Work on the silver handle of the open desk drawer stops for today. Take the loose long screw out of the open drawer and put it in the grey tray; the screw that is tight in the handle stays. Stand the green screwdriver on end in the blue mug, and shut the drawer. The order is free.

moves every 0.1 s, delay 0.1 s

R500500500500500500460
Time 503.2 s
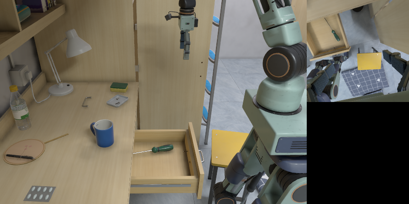C530 R537608550500600500499500600138e573499480

R499510493500500500460
R498525482500500500460
R497537473500500500460
R497541471500500500460
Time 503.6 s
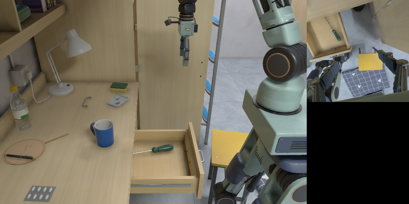C530 R536615545500600500499500600111e573499479

R497541470500500500460
R497541470500500500460
R497541470500500500460
R498542470500500500464
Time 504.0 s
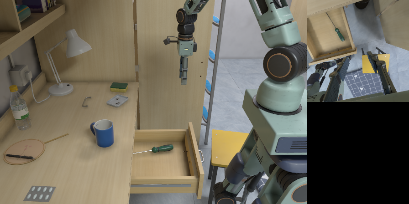C530 R535631534500600501499499600060e569500479

R497542470
R497541471
R497541471
R497542470
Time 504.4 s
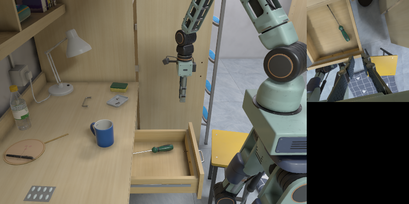C530 R534652519500600501499499600024e562505481

R497541470
R497541470
R497541470
R497541470
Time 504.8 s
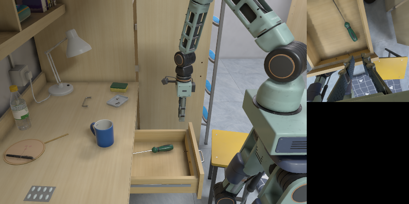C530 R533670506500600501499499600024e552515484

R498539472499500501500
R498537474
R498526482
R498511492500500500500
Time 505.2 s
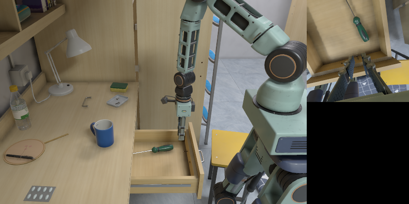C530 R532687494500600500499500600024e542528487

hold
R500499500
hold
R503507500
R508518500
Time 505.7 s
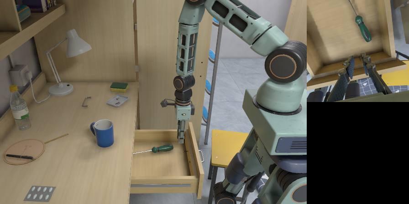C530 R532688493500600500499500600024e540530487

R510525500
R509525499
R506522499
R503518500
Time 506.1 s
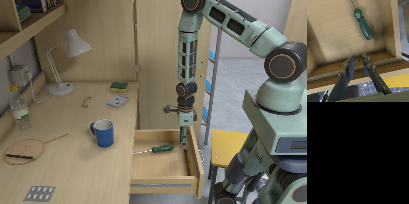C530 R535696493500600500499500600024e539539492

R502516500
R501515500
R500511501
hold
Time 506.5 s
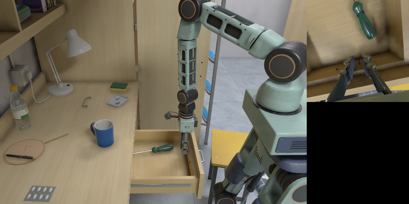C530 R536704493500600500498500600024e537546495

R500501500
R500500500500500500476
hold
hold
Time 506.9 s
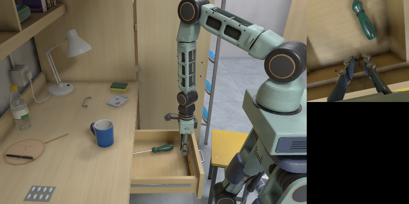C530 R536706493500600500498500600022e537548495

hold
hold
hold
hold
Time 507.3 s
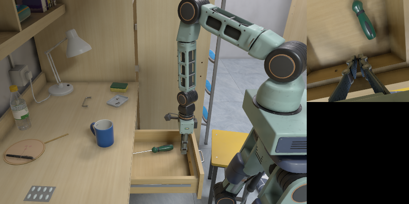C530 R536706493500600500498500600009e537548495

hold
R492500500
R484500499
R480498499
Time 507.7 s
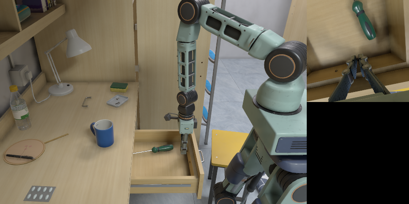C530 R535706493500600500499500600009e536548495

R482495500
R485482500
R489468500
R489459503
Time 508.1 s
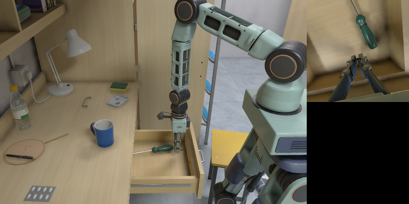C530 R528702493500600500499500600009e534544490

R486458507501500501500
R481461515502500502500
R476465524502500503500
R472470532503500503500
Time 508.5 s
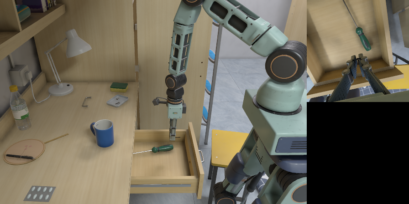C530 R521685496498600502499498600009e538529483

R470475536504500504500
R469477536504500505500e504493498
R469478537504500505500e503496500
R467480538505500505500
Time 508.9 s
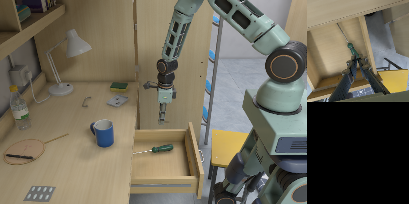C530 R509673511492600506499494600009e541523482

R466484538505500505500
R464488536504500506500
R463490537504500506500
R462494536505500505500
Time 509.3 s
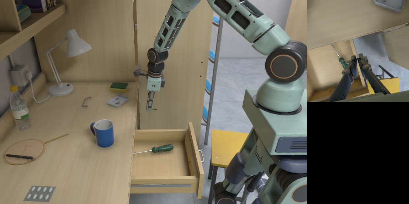C530 R494666527485598512499488599009e541525483

R460497535505500505500
R459499534505500506500
R459501535505500506500
R459502534505500506500
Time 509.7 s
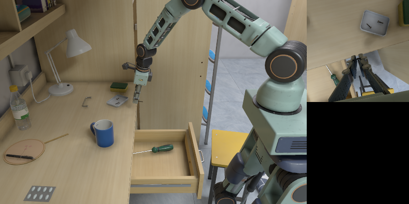C530 R476664542478596518500482598009e537534487

R459503534505500506500
R460502534504500506500
R460502534504500505500
R463502530504500505500
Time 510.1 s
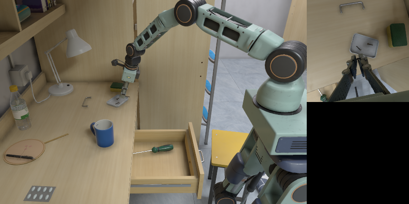C530 R459665557471593523502476597009e533550491

R469502524504501505500
R483501514
R495501505
hold
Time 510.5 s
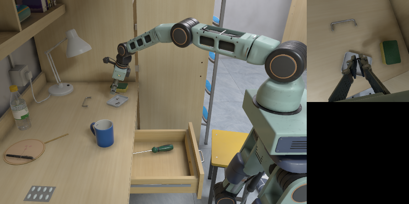C530 R446665566467590527504472596009e531568494

hold
R500512498
R500523496499500499500
R500526496
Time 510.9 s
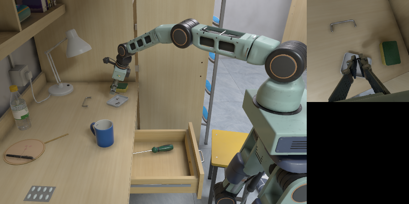C530 R446667566466590528504472596009e531569494

R500518498
R500510499
R500505500500500500511
hold
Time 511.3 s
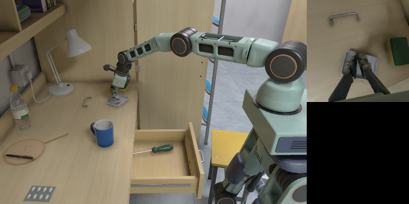C530 R446675565467590527504473596009e531577494

hold
hold
hold
hold
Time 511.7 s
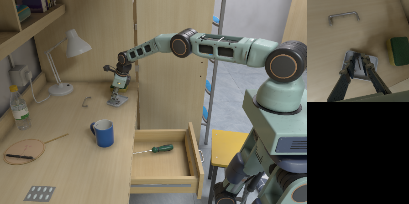C530 R446676565467590527504473596020e531577494

R503485497
R508471492499499499506
R516470479498498498500
R525482467497496497500
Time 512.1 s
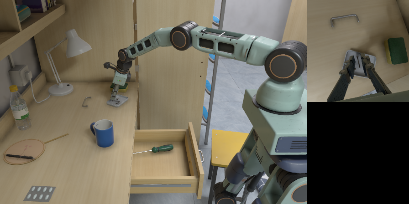C530 R448669564467591527503473596020e531567493

R530492459496495496500
R533497456495495495500
R534501454495495495500
R533502455495495495500
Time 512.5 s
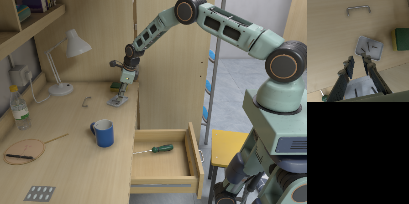C530 R460664548470593520496477597026e534544490

R533505455495495495500
R533508456495494495500
R533514457494494495500
R531519458494495495500
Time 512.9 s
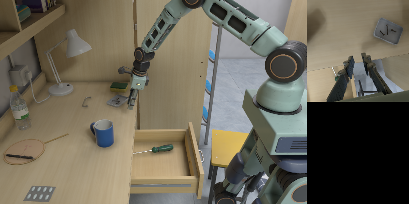C530 R475666529475596513487484598026e538532487

R530525460494495495500
R528530462495494495500
R526535466495494495500
R523536469495495495500
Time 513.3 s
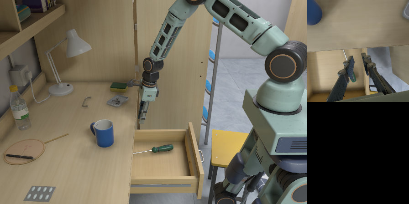C530 R488676512481598503479492597026e539531487

R519532475496496496500
R514525481497497498500
R508514489498498499500
hold
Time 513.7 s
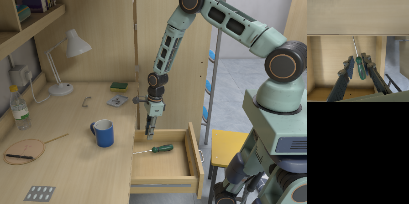C530 R496689501486599497473499596026e537539490

hold
R500500501
hold
hold
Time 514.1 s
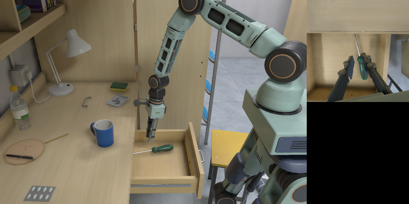C530 R497691500486599496471500596026e537540491

R498514500500501500500
R496528500500502500500
R496533500
R496528500500501500500
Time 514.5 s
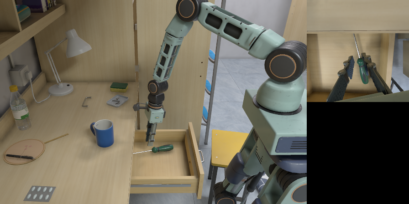C530 R496697500487599496473500596026e535545492

R497523500
R497520500
R498518499
R498515499
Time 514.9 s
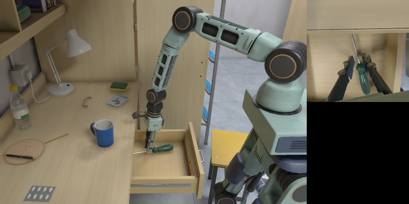C530 R495709500487599496474501596026e532555493

R498509500
R499503500
hold
R500500500500501500474
hold
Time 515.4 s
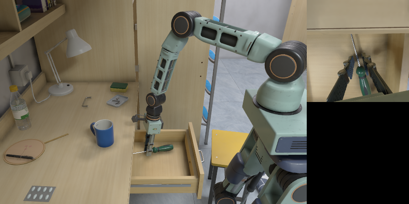C530 R494712500487599496473500596026e531560493

hold
hold
hold
hold
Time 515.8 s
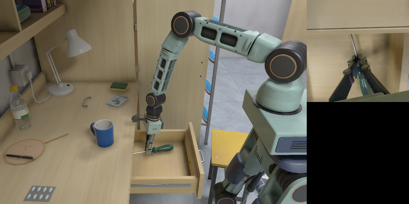C530 R494712500487599496474501597005e531560493

hold
hold
hold
hold
R511489497501494503500
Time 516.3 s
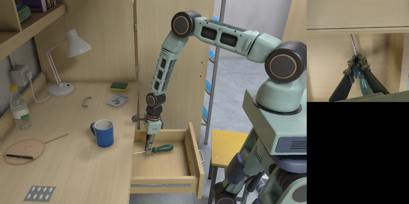C530 R494712500487599496474501597004e531560493

R523477494501489506500
R528470492500486508500
R527468491499485509500
R521463490499487511500
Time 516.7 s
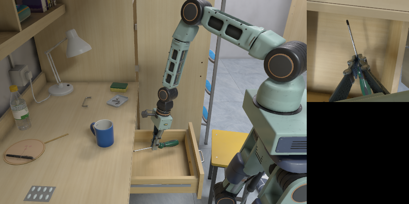C530 R503702497478597494459496591004e540551500

R512458490498490514500
R499454490496494515500
R488451491495498515500
R479452491495502514500e549487514
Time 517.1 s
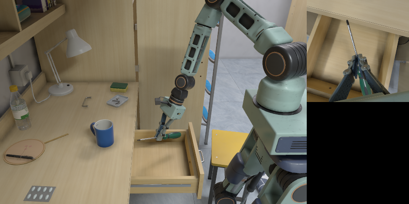C530 R506684493460591488450489586004e563540512

R473454491495504513500e541493511
R469457493494506513500e533497508
R467458493494506513500e527500507
R466459493494507513500e521503506
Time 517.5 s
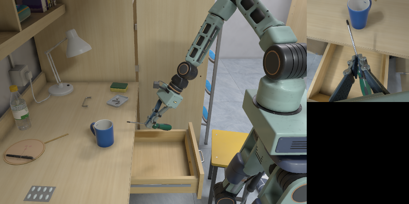C530 R495664489442580485458487590004e580535516

R465460493495507513500e514504505
R463463493495507513500e509507505
R463465493494507512500e504510505
R468470495495507510500e501509504
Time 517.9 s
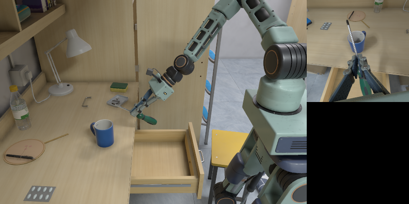C530 R479647486427567486470488595004e586535518

R476478496497505508500
R486488497498502505500
R495496499499501502500
hold
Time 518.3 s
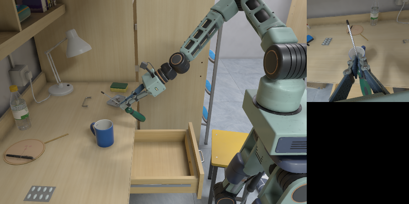C530 R470639484420559487477490597004e586538519

hold
R487492498499502504500
R472483495497505508500
R461478493495507511500
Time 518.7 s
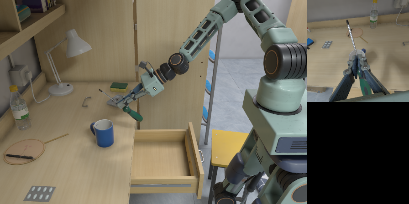C530 R466637483417555489480490597004e585540520

R457476493494508512500
R457479494494508512500
R459485493495507512500e478539504
R465498494496506512500e482551506
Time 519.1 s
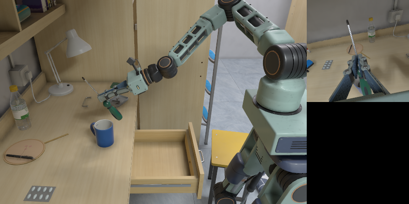C530 R448628480408540494492496600004e577549521

R475511496496506511500e487557505
R489523497498503509500e494555503
R501531499499501505500
R507531500500500503500
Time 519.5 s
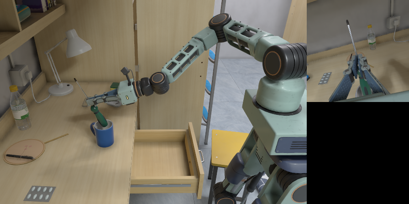C530 R440634478404527499499500600004e571571523

R507528500500500502500e510536501
R505523500e508527500
R505519501
R505516500500500500500
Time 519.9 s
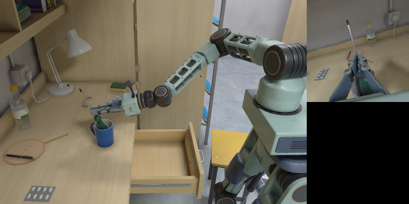C530 R442644478403524499499500600004e574586523

R504514500
R502510500
R500505501500500500536
hold
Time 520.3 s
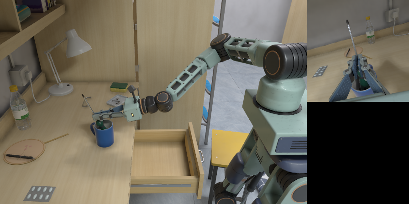C530 R443650478403524499499500600004e575591522

hold
hold
hold
hold
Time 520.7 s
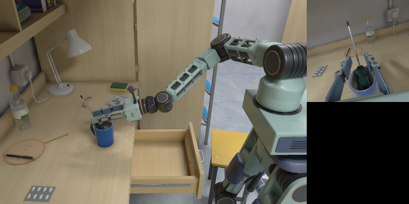C530 R443651479403524499499500600041e575591522

hold
hold
R514495500
R529490500500500500510
R540490503500500498500e531483510
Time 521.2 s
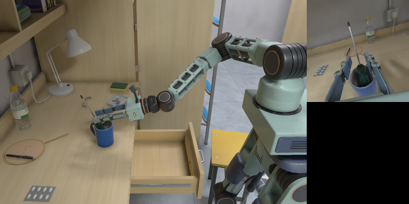C530 R447649479403524499499500600042e577590523

R543496504500500495500e533477510
R547505508501500490500e530467508
R549511511501499487500
R551515512500499485500
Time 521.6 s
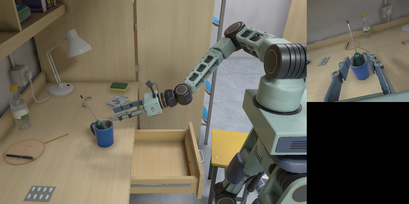C530 R467649481406534499499500600052e590580527

R551516512500500484500
R552515512500500484500e520456496
R551515512500500485500
R552515512500500485500
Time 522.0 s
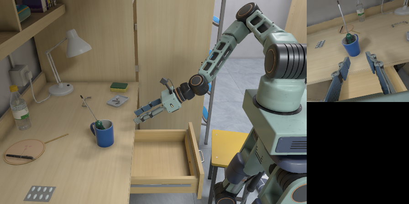C530 R489655487416553499499500600052e600561527

R552515512500500484500
R551515512500500484500
R552515513500500484500e509464487
R551515513500500484500
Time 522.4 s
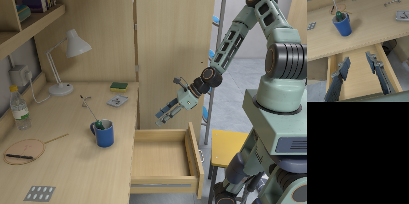C530 R511661492429571499499500600052e606545523

R552515513500500484500
R552515512500500484500
R552515512500500484500
R552515513500500484500
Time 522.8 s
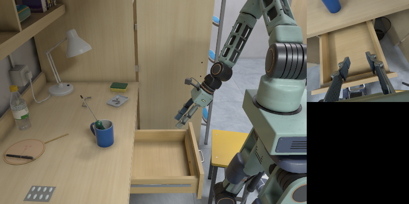C530 R530667497444583499499500600052e608532518

R551515513500500484500
R547521512500500483500
R540527510500500483500
R524535507500500483500
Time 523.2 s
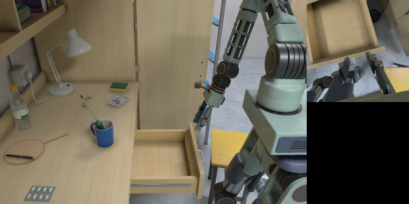C530 R552674502464593499499500600052e602525514

R510540504500500484500
R497537502500500487500
R489529501501500491500
R482517500501499494500
